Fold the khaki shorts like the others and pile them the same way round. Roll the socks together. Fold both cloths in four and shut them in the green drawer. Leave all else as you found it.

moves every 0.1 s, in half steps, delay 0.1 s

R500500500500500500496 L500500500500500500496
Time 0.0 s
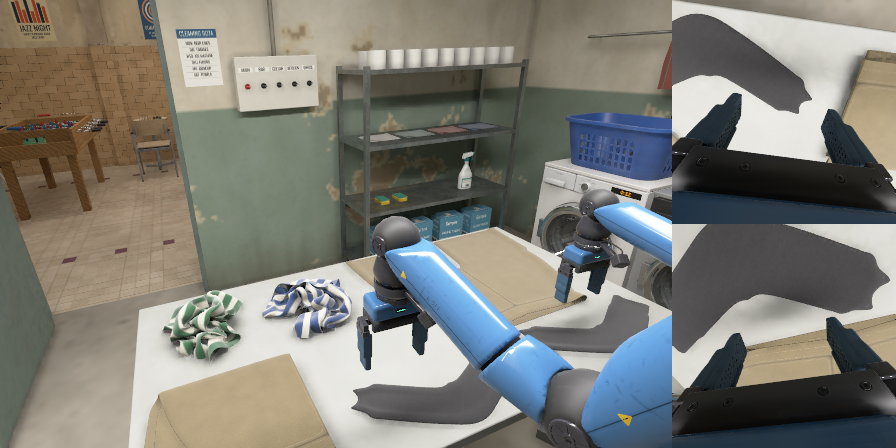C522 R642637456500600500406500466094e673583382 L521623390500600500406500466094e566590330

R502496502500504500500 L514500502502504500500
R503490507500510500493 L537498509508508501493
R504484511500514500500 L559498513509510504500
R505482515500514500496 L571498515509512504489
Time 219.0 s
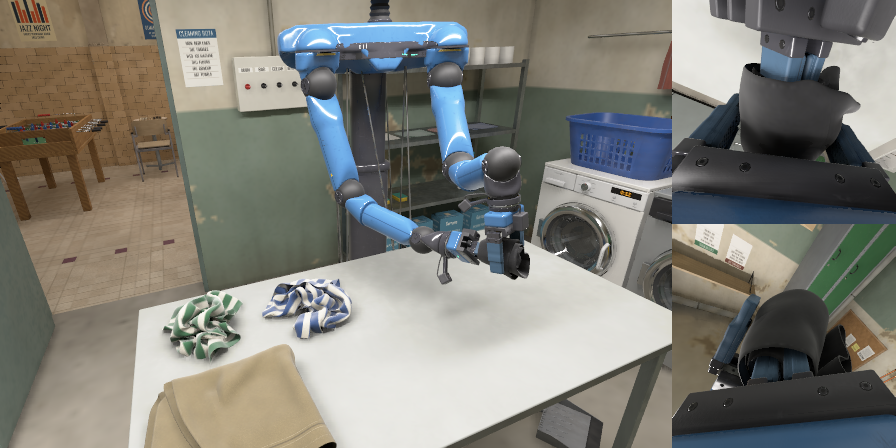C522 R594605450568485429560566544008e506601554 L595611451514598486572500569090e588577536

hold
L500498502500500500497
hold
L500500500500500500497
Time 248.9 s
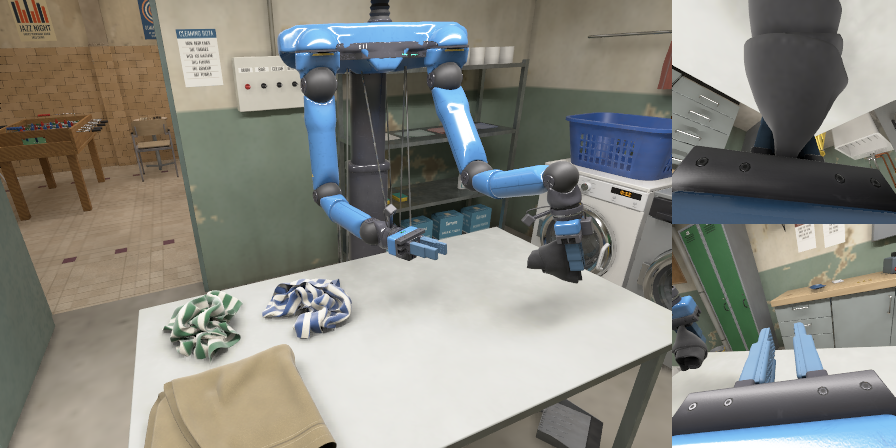C522 R557606459563490423423501436028e486608577 L646623465527594481558500581013e606587550

R459490466483512525500 L543522512
R457490468483512527500 L541524507496496497500
R457492468485514528503 L541528507497496495500
R457492470485514528500 L539532509
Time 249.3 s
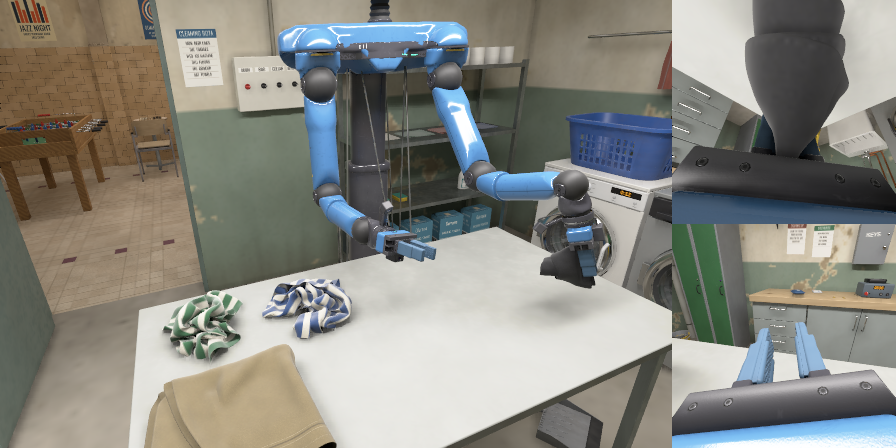C522 R548604452558493419420477445031e486608575 L656629467530593480555500583013e609588552

R455492470485512528500 L537532509498498498500
R454492472487512528500 L532530506497496495500
R456494474487514528503 L526530505497496495500
R456496474487514528500 L517528505
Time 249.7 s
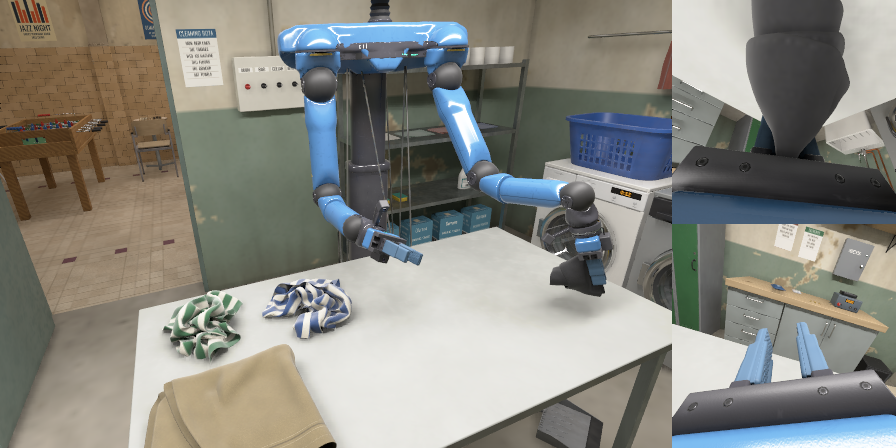C522 R538603445551495414423454457034e486608573 L664636469533592480553500585013e612588553

R456496476489512528500 L511524504498498498500
R457496478491512529500 L506522503
R459498480491512529503 L504522503
R462498483491512529500 L504520501
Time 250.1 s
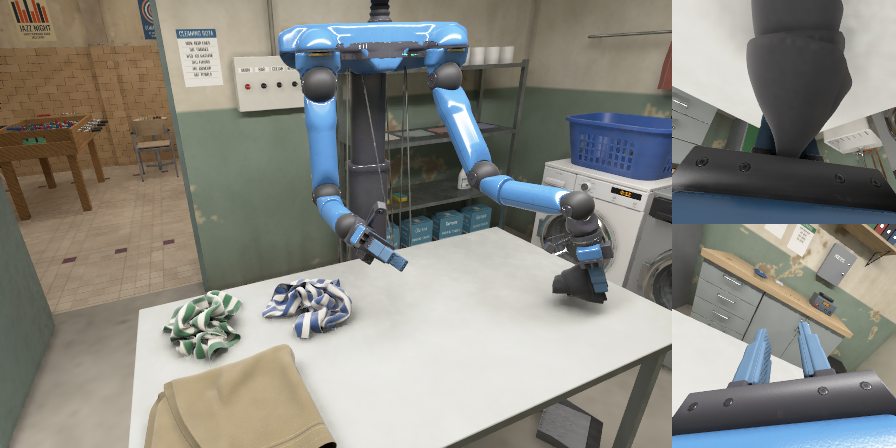C522 R529602440543498410432434468037e486607571 L666642469535591479552500585013e612589554

R464500485491510529500 L502520500
R470502487493510529500 L502518502
R472504489493510529503 L502516502
R475506491493508529500 L502512500
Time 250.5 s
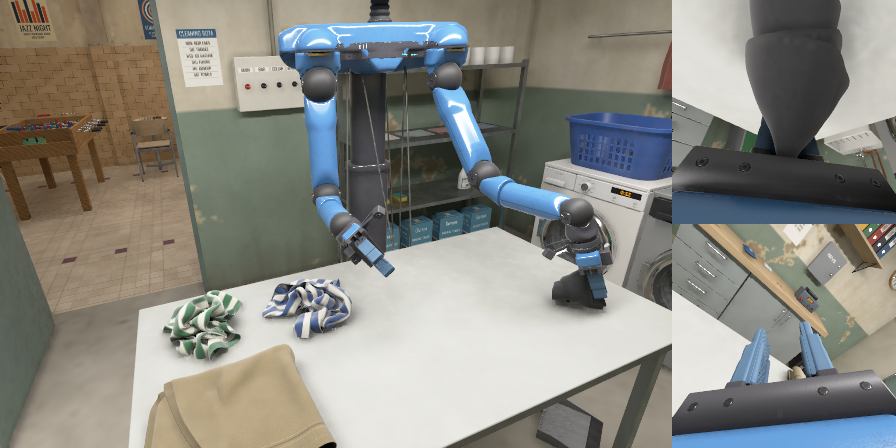C522 R521602437536502407447418478040e486607570 L667646470535591479552500585013e613589554

R481508495495506528500 L500508500
R491504496497504518500
hold
hold
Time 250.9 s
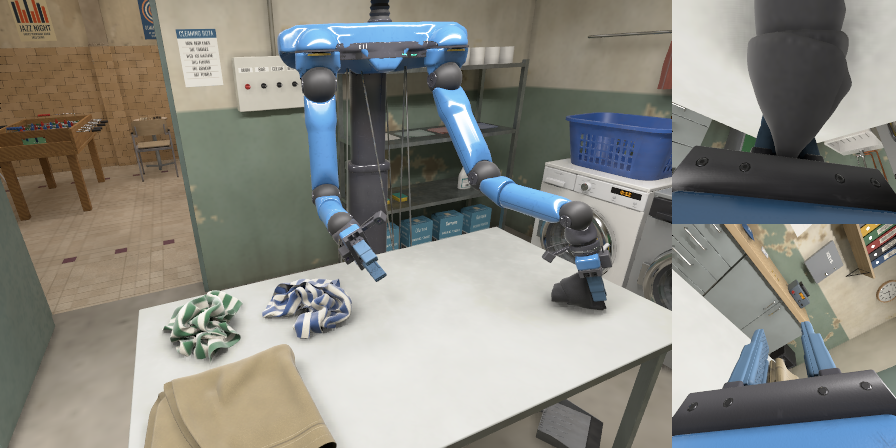C522 R518603435532504405460410483040e485607570 L667648470535591479552500585013e613588554

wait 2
L500500500500500500510
L500502500500500500505
L500504500500500500513
L500506502
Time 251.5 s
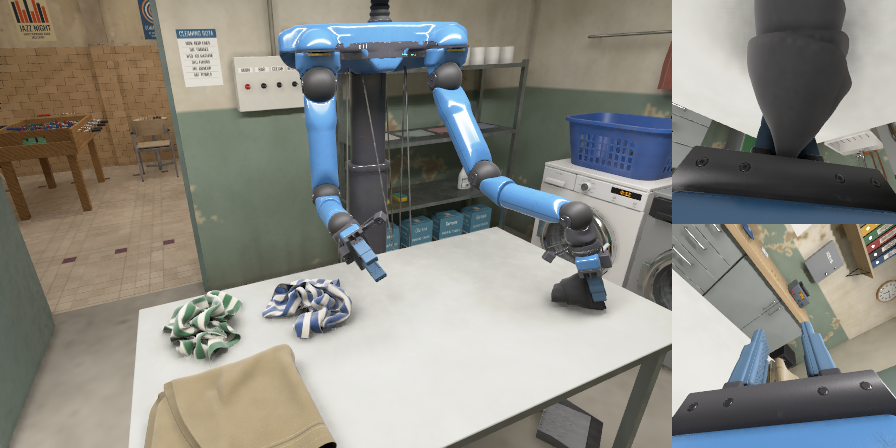C522 R518604435532504405460410483040e486607570 L667648470535591479552500585013e613588554

L500506502500500500518
L500506500
L500506500500500500522
L500506500
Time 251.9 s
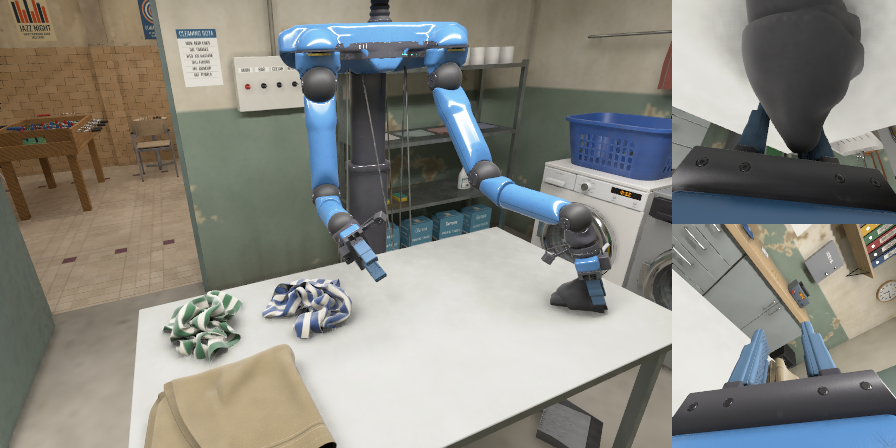C522 R518604435532504405460410483040e486607570 L667650470535591479552500585036e613588554

L500504500500500500512
L500502500
L500502500500500500512
hold
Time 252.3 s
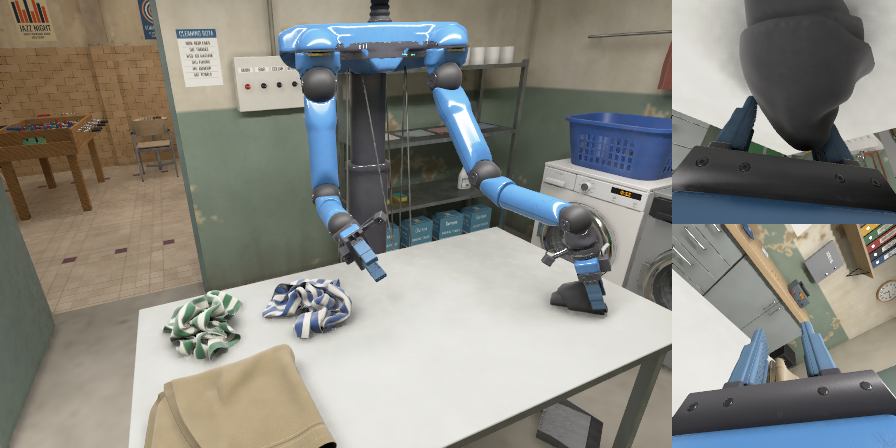C522 R518604435532504405460410483040e486607570 L667651470535591479552500585060e613588554

hold
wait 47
L500498502500500500512
hold
hold
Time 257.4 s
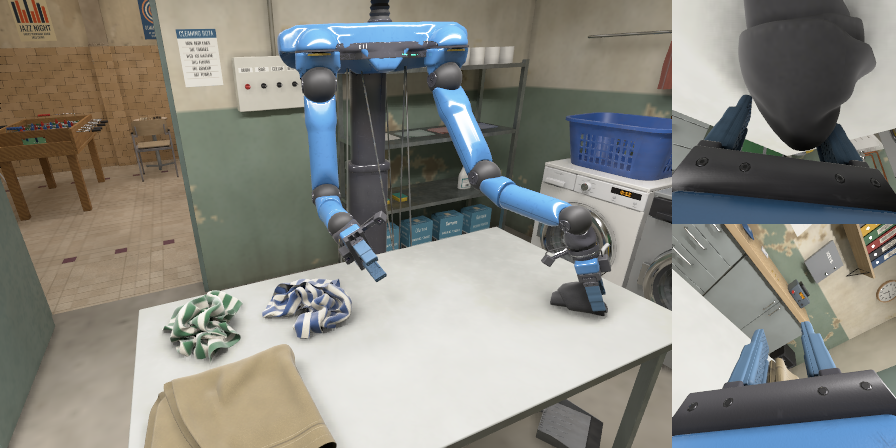C522 R518604435532504405460410483040e486607570 L667651470535591479552500585072e613588554

L500500500
hold
hold
L500500500500500500510
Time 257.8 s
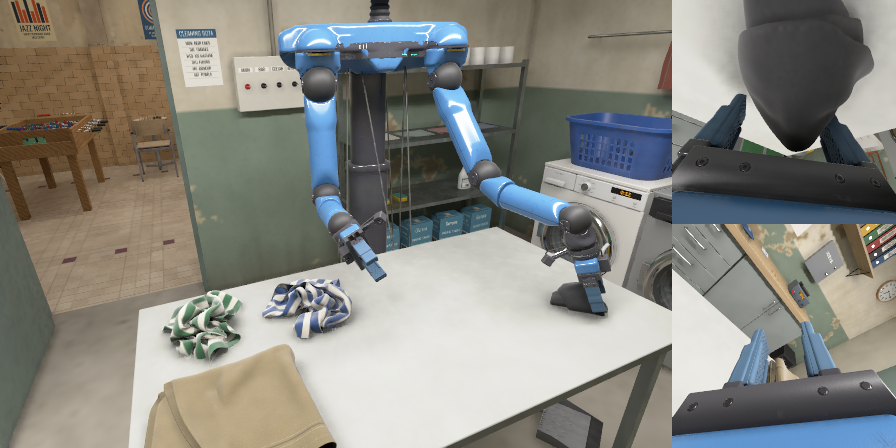C522 R518604435532504405460410483040e486607570 L667651470535591479552499585084e613588554

hold
hold
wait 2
L505498497
L511496494
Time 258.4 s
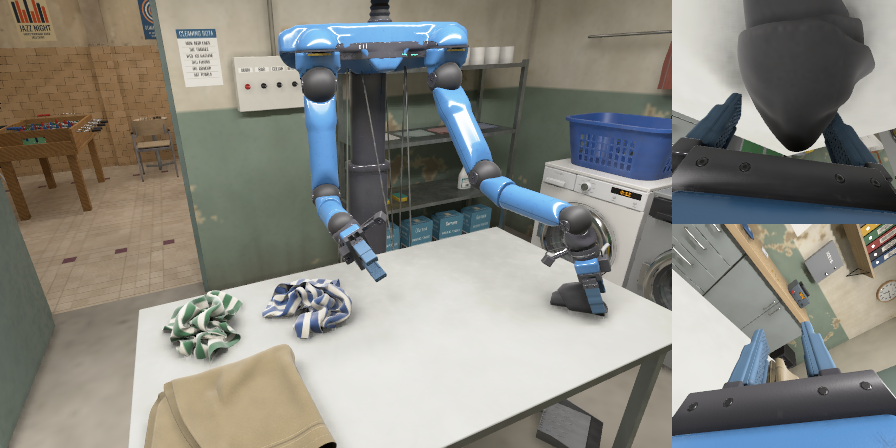C522 R518604435532504405460410483040e486607570 L667651470535592479552499585094e613588554

L516496493
L516496491
L516496491
L516492491
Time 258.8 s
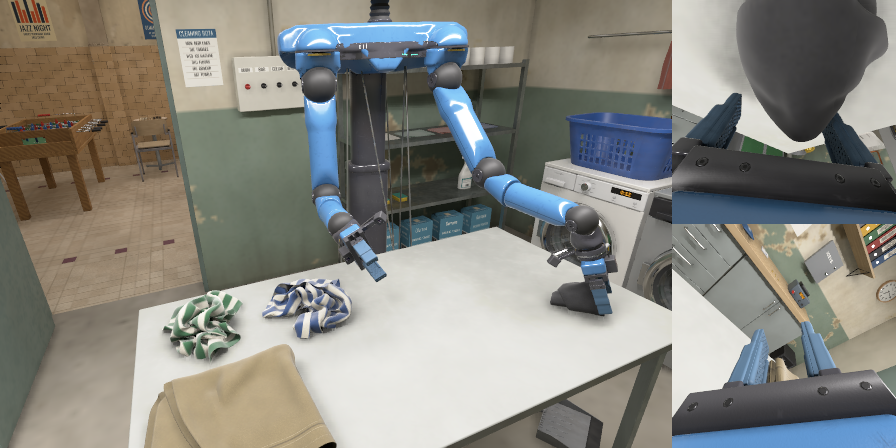C522 R518604435532504405460410483040e486607570 L670650467535592479552499585094e615585551

L516484493
L514472492
L509464494
L505458495500500502500
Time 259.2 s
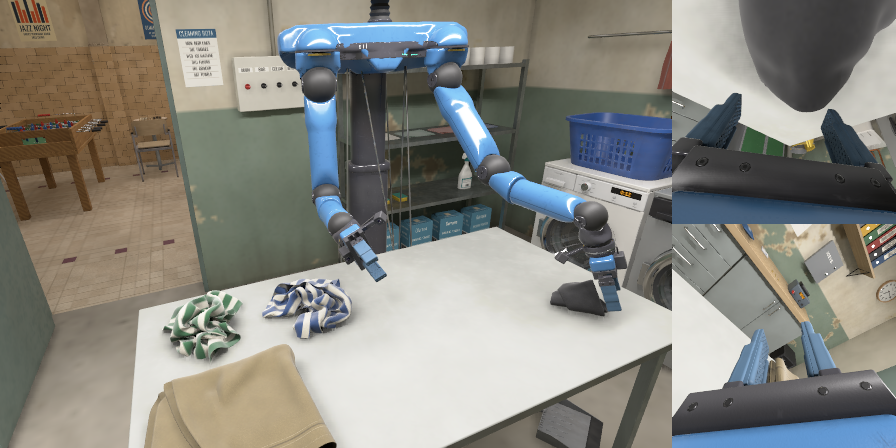C522 R518604435532504405460410483040e486607570 L674646466535592479552499585094e617582549

L496452501503502505500
L484446507506504509500
L474438510506506511500
L467434512508506512500
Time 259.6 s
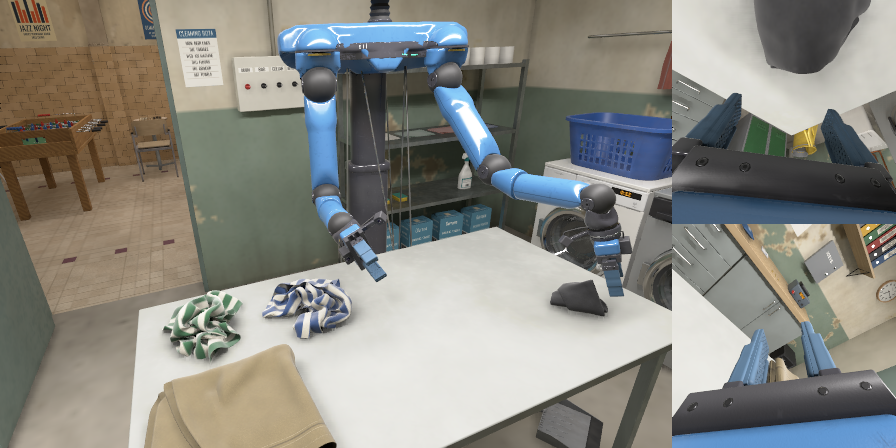C522 R518604435532504405460410483040e486607570 L672635466530594481554500584094e618582548

L463436514508506512500
L463438514508506512500
L467450512508506512500
L474462508508504510500
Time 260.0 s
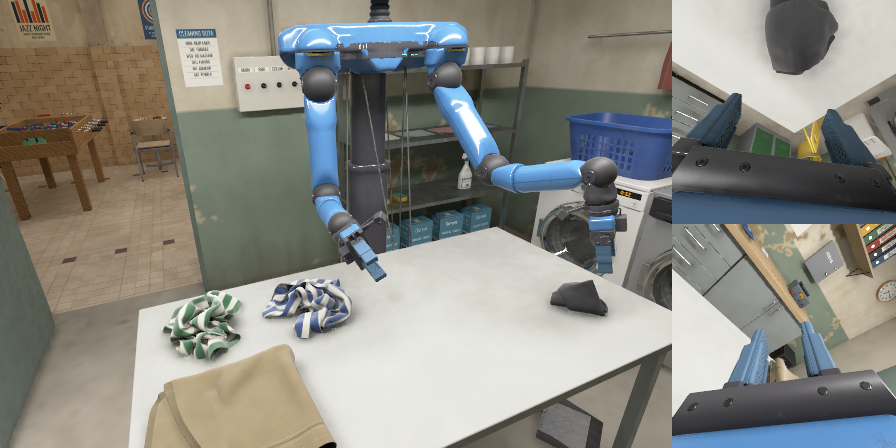C522 R518604435532504405460410483040e486607570 L664621469521597485558500581094e617582548

L485478503505502507500
hold
hold
hold
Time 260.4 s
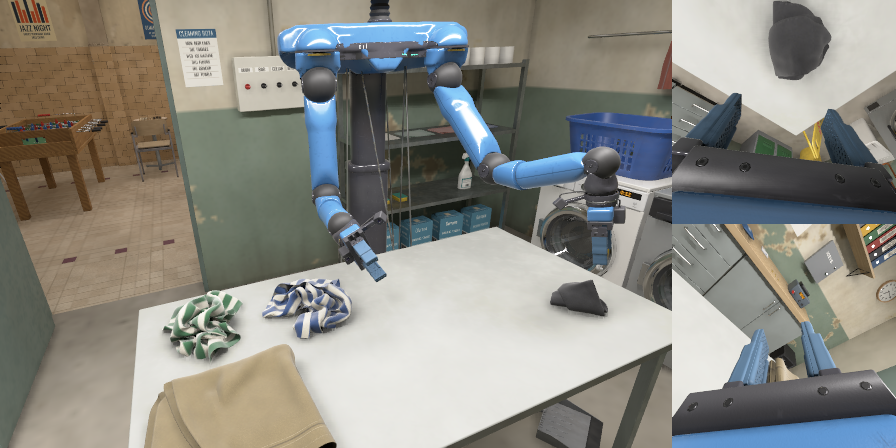C522 R518604435532504405460410483040e486607570 L661617470517598488559500580094e618580547

R498496502 L500496500
R498484502e500484500 L500484500e500484500
R500470500e500466500 L500468500e500468500
R500456500e500458498 L500456502e500458500
R500448502e500458498 L500448502e500456498
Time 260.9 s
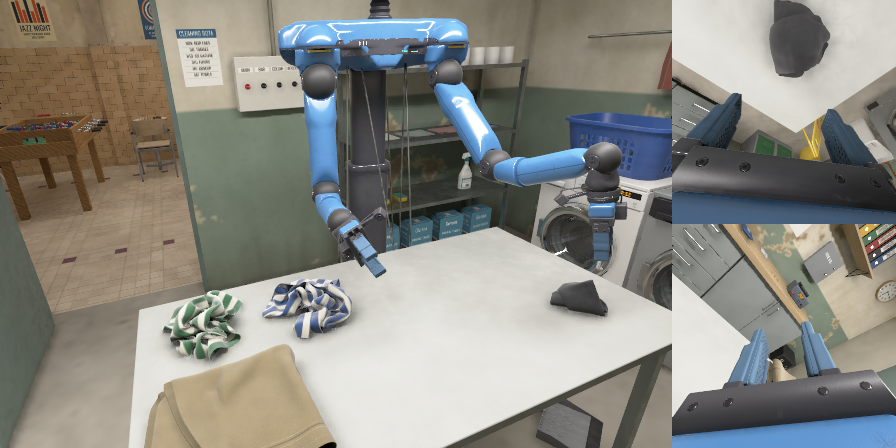C522 R518600435532504405460410483040e485604570 L661613470517598488559500580094e618577546

R500448502e500458500 L500450502e500456498
R500456500e500458500 L500456500e500458498
R500458500e500460500 L500460500e500458500
R500460500e500460500 L500460500e500460500
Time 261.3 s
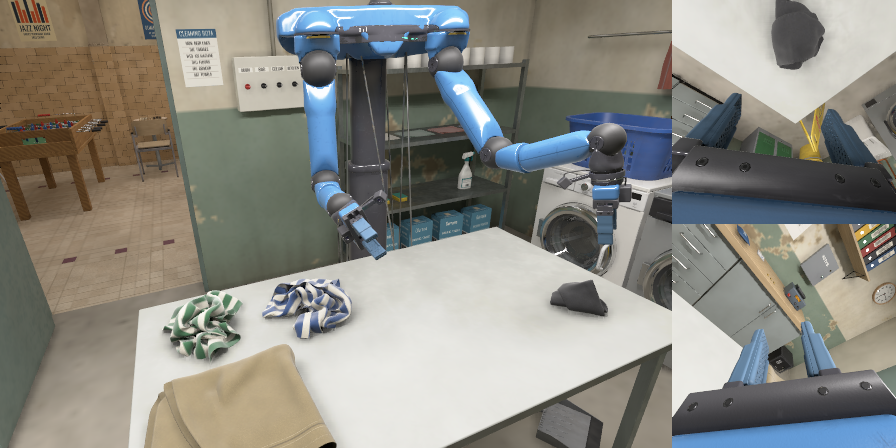C522 R518589436532504405460410483040e486594570 L661602470517598488559500580094e618567546

R500460500e500460500 L500460500e500460500
R500462500e500460500 L500462502e500460500
R500472500e500460500 L500472502e498462502
R500488502e500476502 L500488500
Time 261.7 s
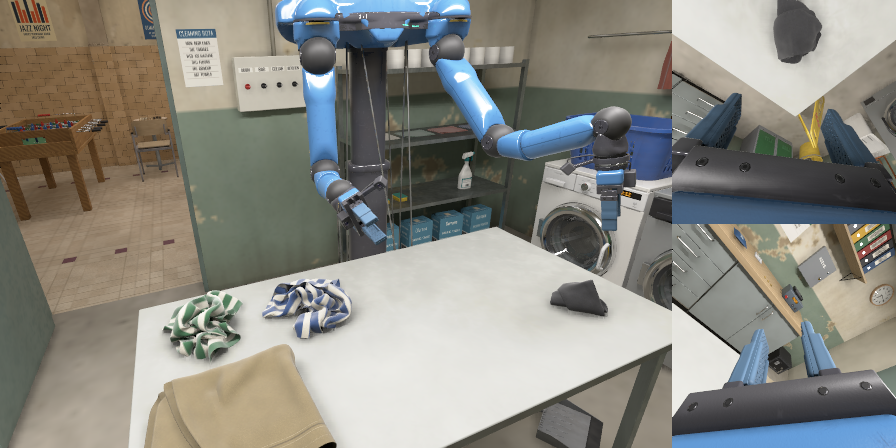C522 R518580435532504405460410483040e486585569 L661594470517598488559500580094e618558546

L500498500
hold
hold
hold
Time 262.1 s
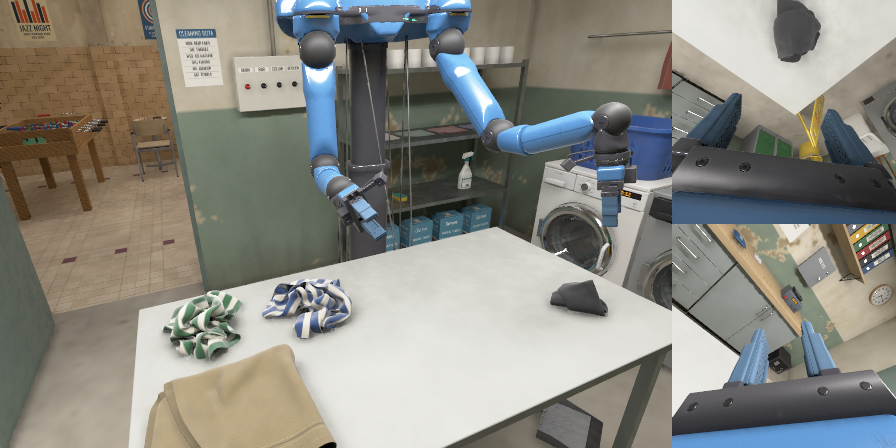C522 R518579436532504405460410483040e485582570 L661592470517598488559500580094e618555547

R500498500
B499496501
B497489504
B495481508
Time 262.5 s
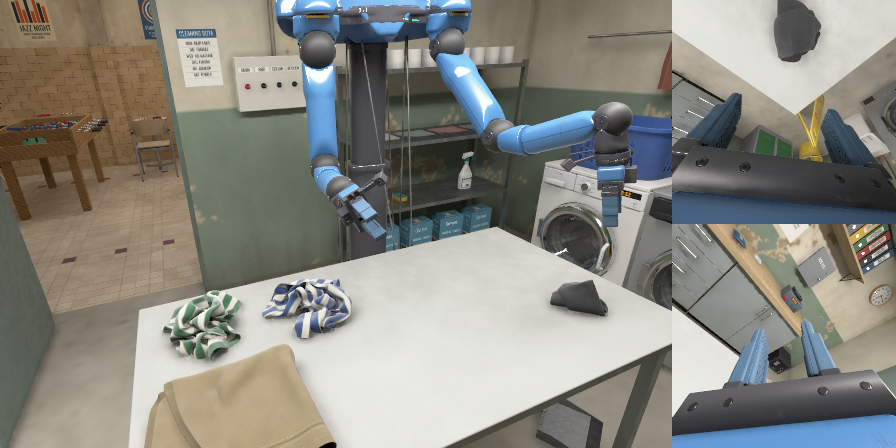C522 R518579435532504405460410483040e485582570 L661592470517598488559500581094e617555547

B493474511
B491467513
B489461516
B488456518
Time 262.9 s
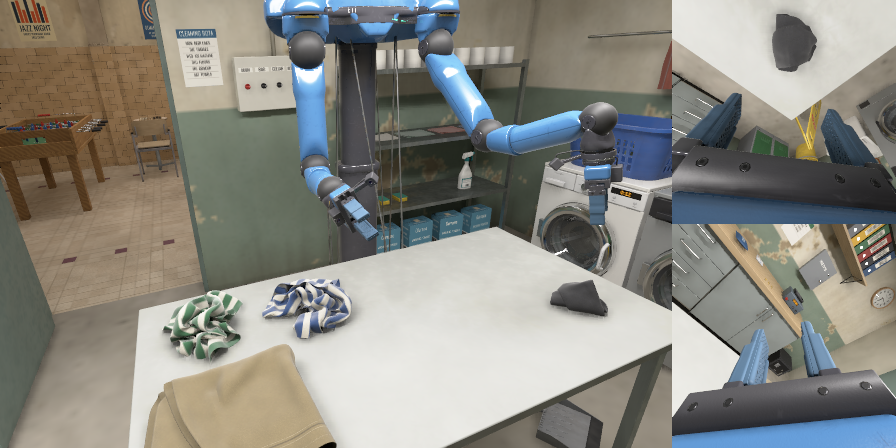C522 R512579436535504406461410482040e475582569 L655592475517598488557500582094e608555550

B487453519
B486450520
B486449521
B487449522
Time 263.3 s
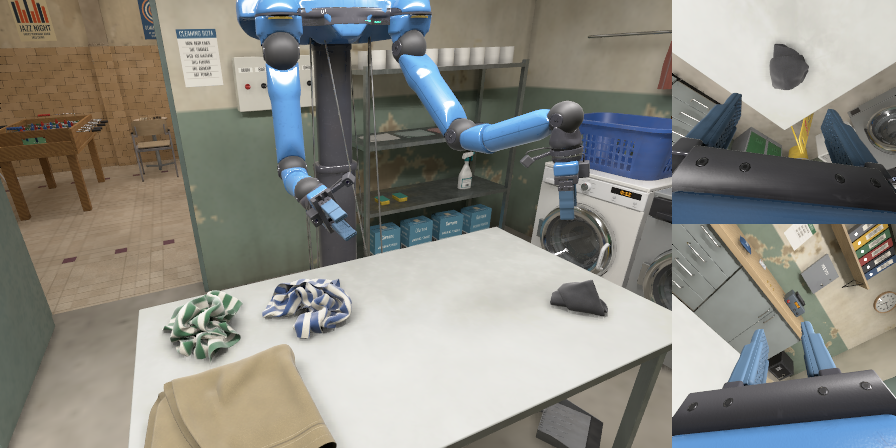C522 R500579436540504409462410479040e456582567 L641592484518598489552500586094e590555556

L498498500 B487450521
B487452519
B488457517
B490462516
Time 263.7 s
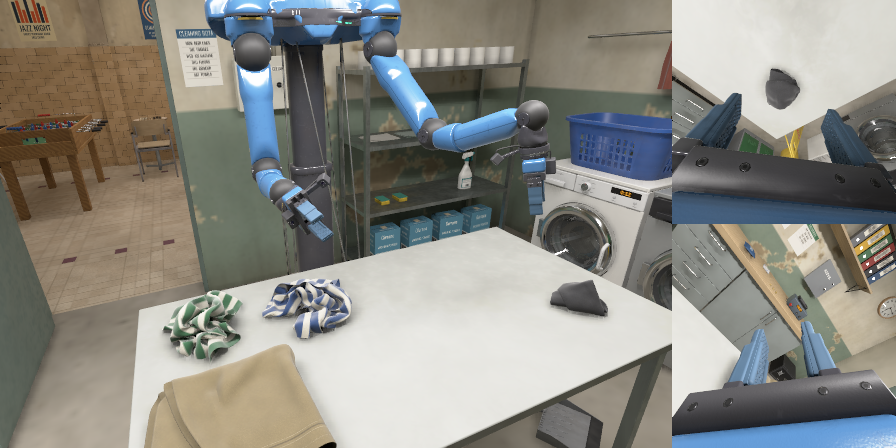C522 R488579435546504411463410477040e436582563 L625592492518598490546500589094e570555561

B491467514
B492474511
B495482507
B497490504
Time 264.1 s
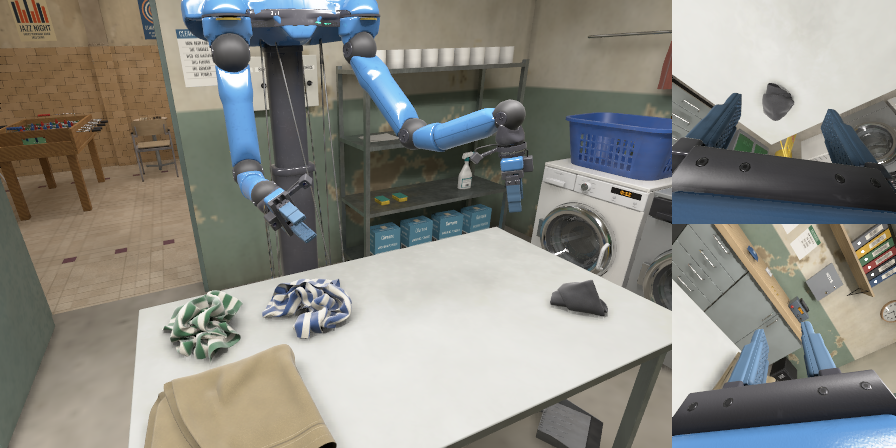C522 R480579434550504414464410475040e423582560 L615592497519598491542500591094e557555563

hold
hold
hold
hold
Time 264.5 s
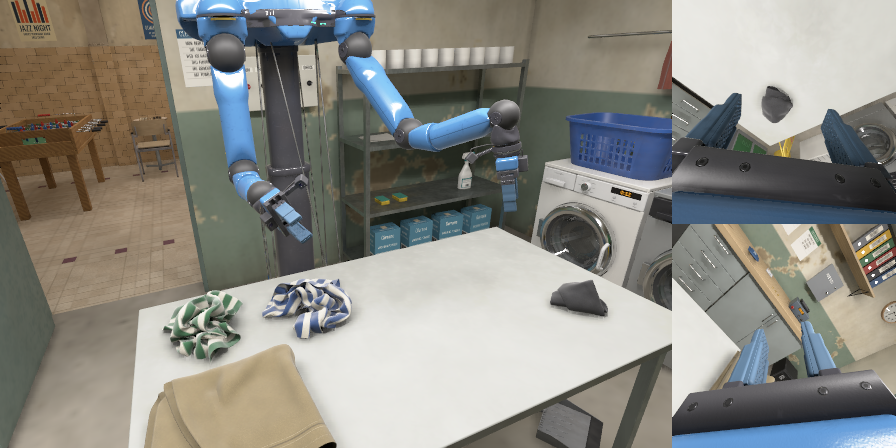C522 R479579434551504414464410475040e421582559 L613592498519598491542500591094e555555564

hold
hold
R493508505506496509500 L478502498502504500497
R490518510513490519500 L458508497502510502494
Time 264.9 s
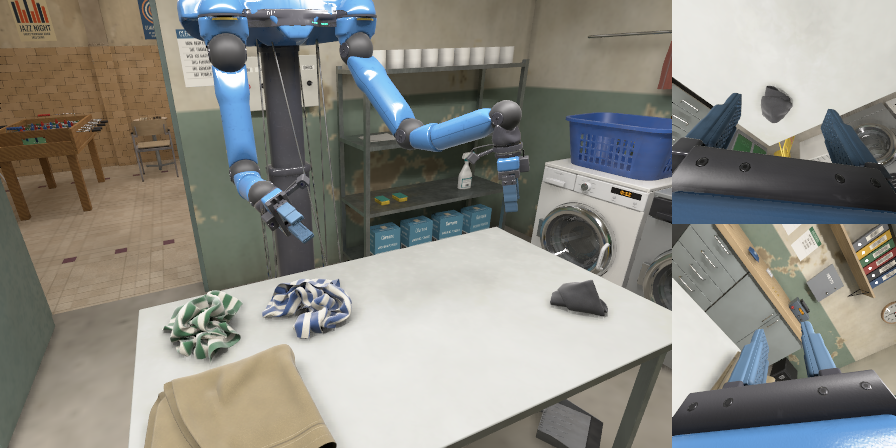C522 R480579434551504414464410475040e421582559 L613592498519598491542500591094e555555564

R488524512517490521500 L448512495502512502500
R485526514517490521503 L440512493504510503497
R481528515517490521500 L432512494504510503500
R479530515517490521500 L426512493502510502500
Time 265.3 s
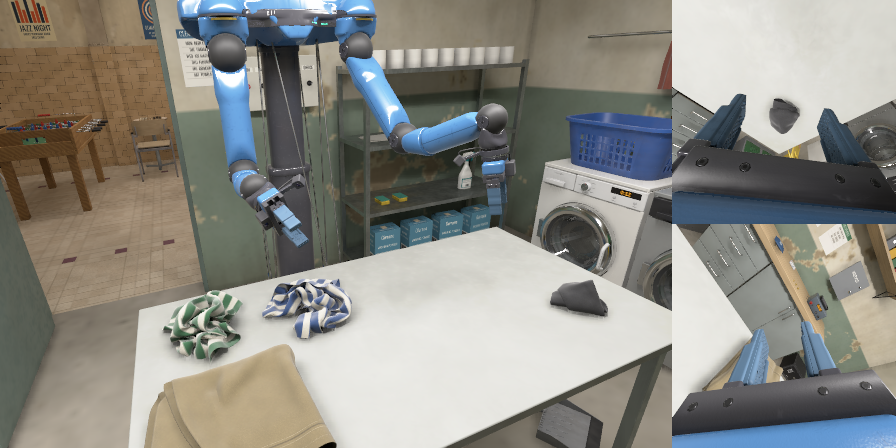C522 R477584437555521419481409463040e420582560 L602594497517598492548499587085e549559565

R479530517517490521500 L422514492501510504500
R476532518517490521500 L418516491503512505495
R476534520517488521500 L414516491504512503500
R476534520517488521500 L410518490504510503497
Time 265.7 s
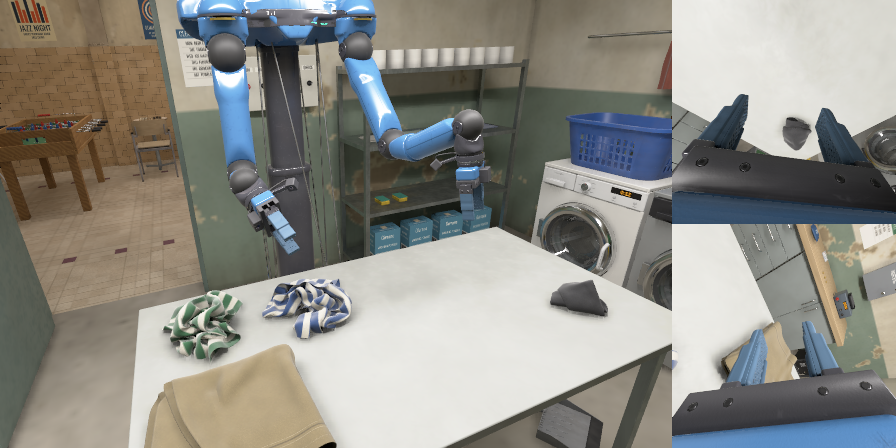C522 R472591441556540428499413451043e419582559 L585598495514599492556499583080e541564566

R474536520517490521500 L408518490501510504500
R472538519517490521500 L406518489501512504497
R472538521518490522500 L402518491504512503500
R471538523518490522503 L402518489504510503497
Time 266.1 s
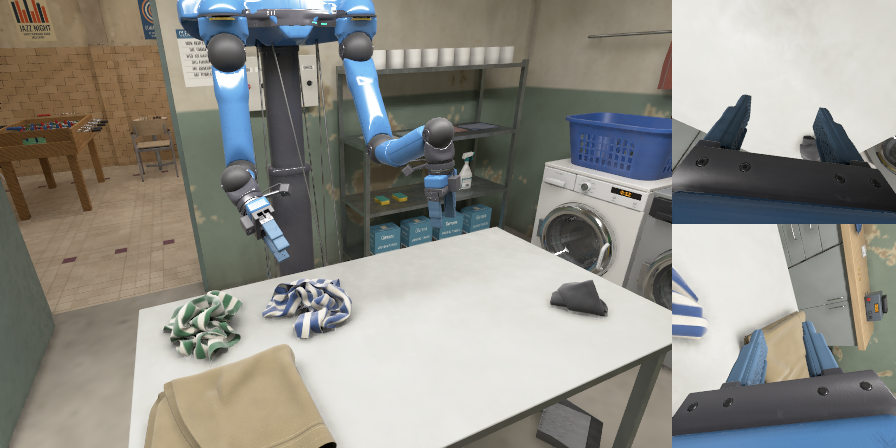C522 R466599445554558438517421441043e419582558 L564602492511599493563499578074e532568568

R471538523517490521500 L402518489501510504500
R471536523517490521500 L402518491501510504497
R470534521516490523500 L404518491504510503500
R472534521517490521500 L404520491504512503497
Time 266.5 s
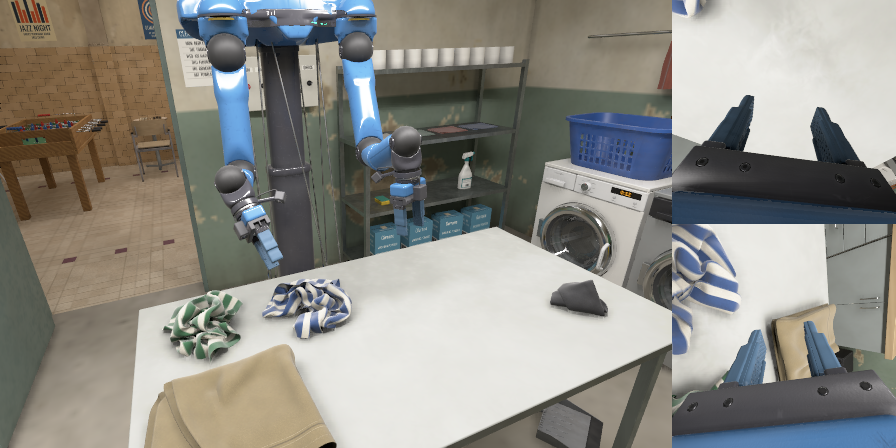C522 R460608450547574451534434433046e418582556 L542606490509599494569498573068e523570569

R472536521517490521500 L406518489501512504500
R470536521517490521500 L408518490501510504497
R472532521517488521500 L412516490504510503500
R474530522517488521503 L414514491504512503497
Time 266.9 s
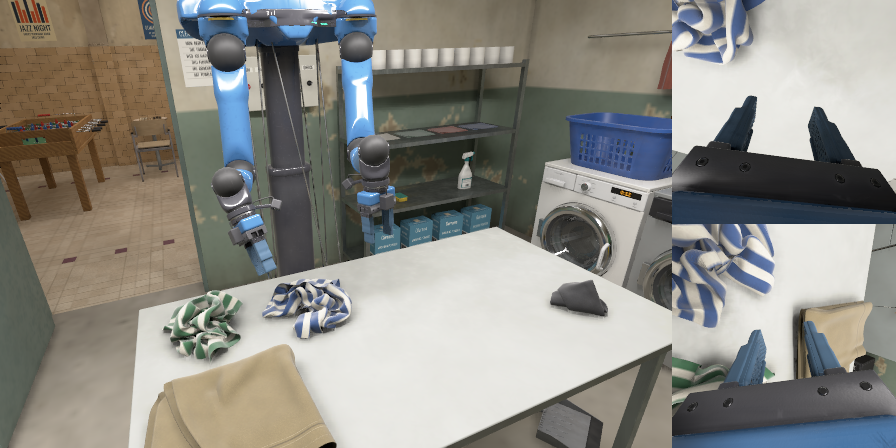C522 R453616455537586464549449429046e419581553 L521610488506600495575498567062e516570568

R474528520517490521500 L420514492501512504500
R474528518516490523500 L424514493501510504497
R476524518516490523500 L432512494501510504500
R478522518517490521500 L438512493501512504497
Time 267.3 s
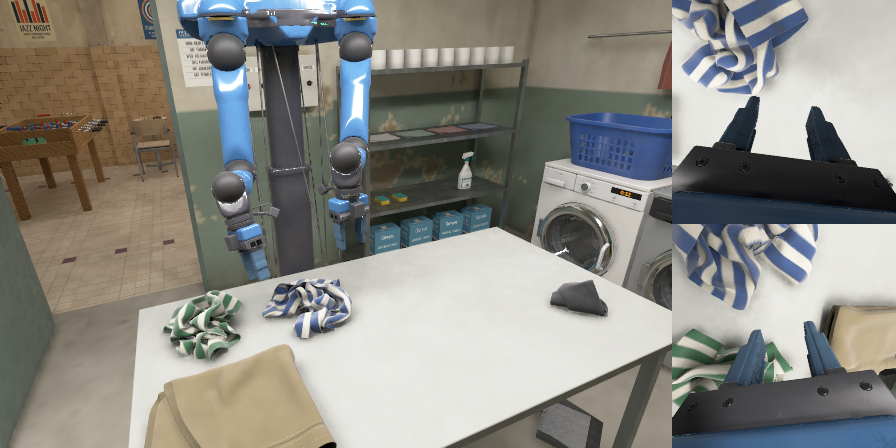C522 R447622460524595479562468429049e419580550 L503614486504600497580498560056e509568566

R481520515517490521500 L444510494502512502500
R481516513517490521500 L448508495504510503497
R483514513517490521500 L458508497503510505500
R486510510515490521500 L468506496501510504500
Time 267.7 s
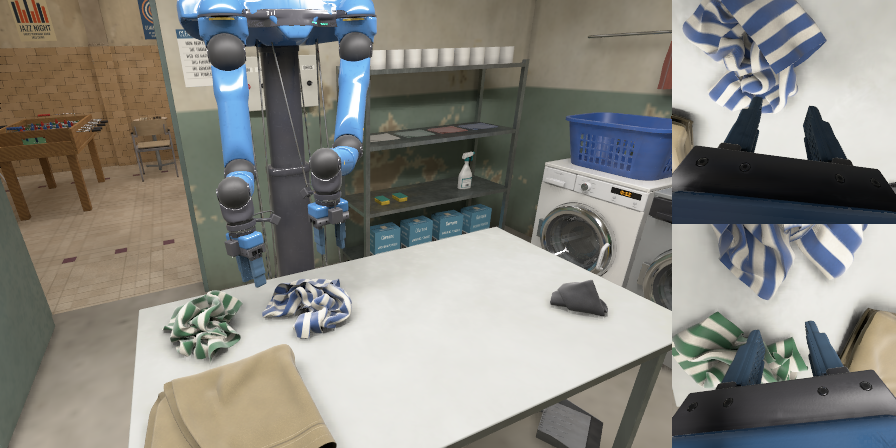C522 R443627463510599492572488431049e421579545 L490616485502600499585499553050e504566563

R493504507510494512500 L482502499
L494500501500502500500
hold
hold
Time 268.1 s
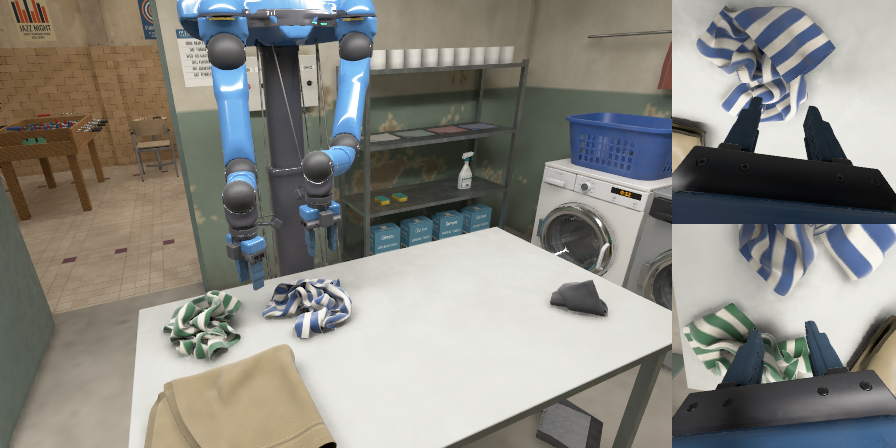C522 R441628464500600500575500434049e423578542 L485617484500600500587500549050e502565562

hold
hold
R502502500
hold
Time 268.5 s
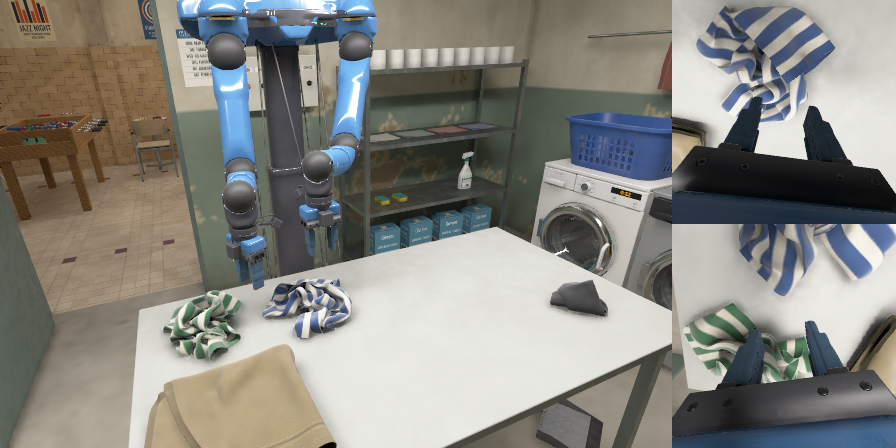C522 R441628464501600500575500434049e423578542 L485617484500600500587500549050e502565562

hold
hold
R500502502500500500503 L500502502500514500500
R502504502500502500500 L500506502500530500500
R504506503500504500500 L500508500500534500500
